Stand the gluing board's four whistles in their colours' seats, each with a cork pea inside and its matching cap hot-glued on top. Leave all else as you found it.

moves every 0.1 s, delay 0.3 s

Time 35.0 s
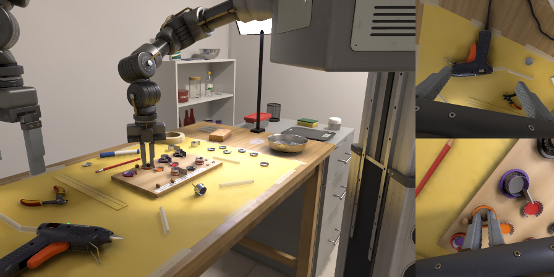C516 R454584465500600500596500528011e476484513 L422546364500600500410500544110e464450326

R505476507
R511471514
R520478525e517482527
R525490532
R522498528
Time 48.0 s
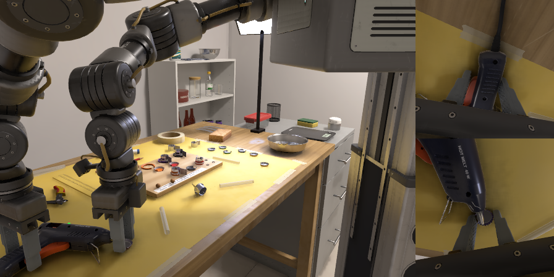C516 R463588372500600500515500599029e470491425 L423587358500600500410500543046e465481330

L501500500501501499500
L499500501500501500500
hold
hold
L500500500500500500494
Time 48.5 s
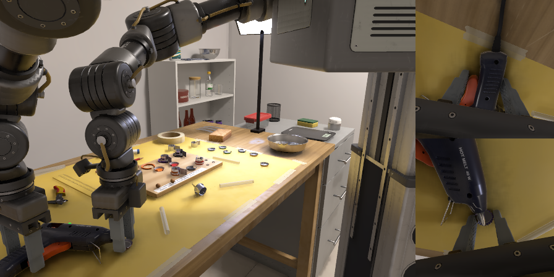C516 R463588372500600500515500599029e470491425 L424587357500600500411500545053e465480328

hold
L500500500500500500504
hold
hold
hold
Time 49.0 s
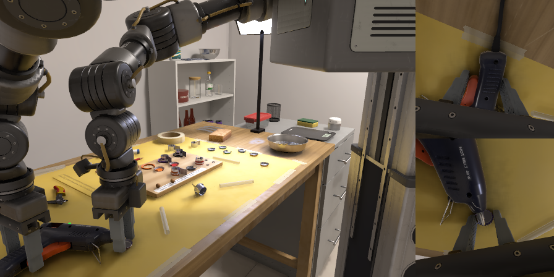C516 R463588372500600500515500599029e470491425 L424587357500600500411500546052e465481328

hold
hold
hold
L500501501
hold
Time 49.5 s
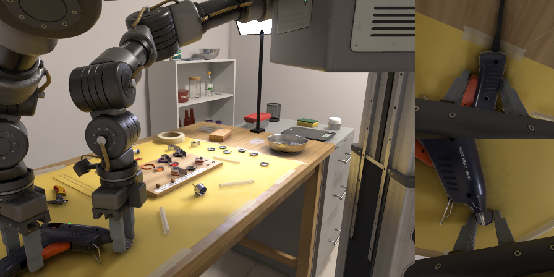C516 R463588372500600500515500599029e470491425 L424587357500600500411500546052e465481328

hold
R500500500500500500514 L501501500500500500510
L503501499500500500512
hold
L503501498500500500522
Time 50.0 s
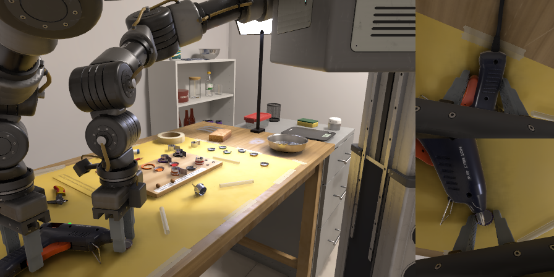C516 R463588372500600500515500599029e470491425 L424587357500600500411500546052e465481329

hold
R500498500
R500491500
R499483500499500501500
R496472499494500505500
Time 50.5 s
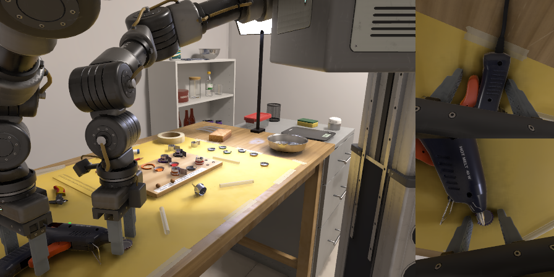C516 R463588372500600500515500599043e470491425 L425587357500600500411500546074e465481327

R491465497487501510500e482481536
R483466495476502519500e480487559
R478469493467502525500
R480469494465502526500
R483468496467502523500e506530577
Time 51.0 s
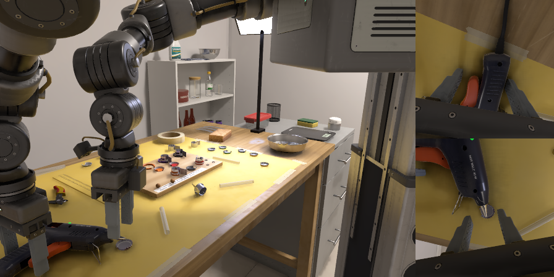C516 R461578371493599492515509599043e466485433 L425587357500600500411500546074e465480327

R486468498470502521500e519546575 L500499500
R488469501473502520500e529554568 L500496500
R490468504474502519500e537557555 L500492500
R491466506474501519500e543557543 L501489500500500500497
R491457510469501523500e554563536 L506481501500504500500
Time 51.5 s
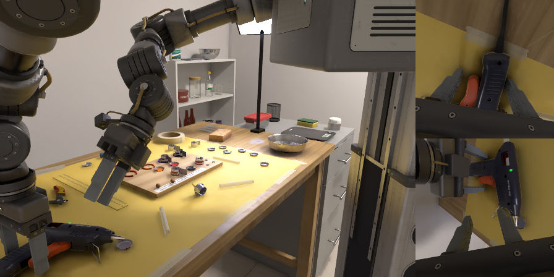C516 R452562368459572444504563578043e464494468 L425587357500600500411500546074e465480327

R492448516463502528500 L512473504500510500500
R496441525459502531500 L523478509500522500494
R502438532457502531500 L536490514500533500487
R508439537457501531500 L543500516500540499500
R514442542458500531500e526526489 L544502516500541499493e500495498
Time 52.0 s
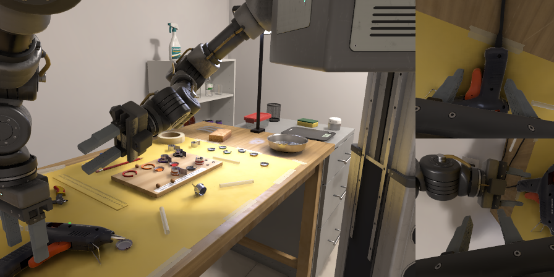C516 R448542371442519421479590538043e484521490 L427580358499600500414500551071e464474324

R519446547458499531500e522524480 L544502516500541499500e501505496
R524451551458499532500e526529470 L544501516500541500494e501506499
R528458553459498531500e538536459 L540501515500538500500
R529467553462498529500e545538448 L535501513500533500500
R525479545471499524500e541530448 L527501510500524499500
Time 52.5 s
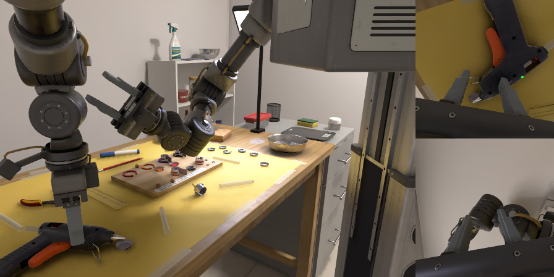C516 R451512391452437439437573475043e499534490 L447577366500600500462500592051e464469321

R518489531480500517500e532520454 L518500507500516499500
R509496516489500509500 L508500503500508499500
hold
hold
R501501500
